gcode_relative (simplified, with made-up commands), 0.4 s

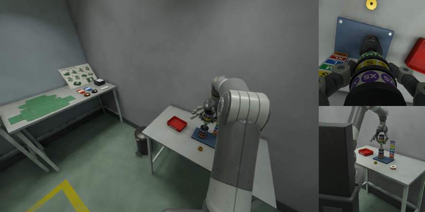R 652 -163 997, 1 2 -100, 35 94 2, 47, tips 0 -37 175, 30 108 170, 0 33 178, -30 108 169. Base. Camera 28 160 1544, 82 4 -57, 4 -100 0

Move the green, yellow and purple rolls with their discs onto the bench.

G91 G1 X-1.8 Y-2.4 Z60.0 A0.0 B0.0 C0.0 S31.5
M100 (index) 0.0 -4.3 3.0
M100 (middle) 0.0 -1.3 -0.9
M100 (ring) 0.0 -6.9 4.3
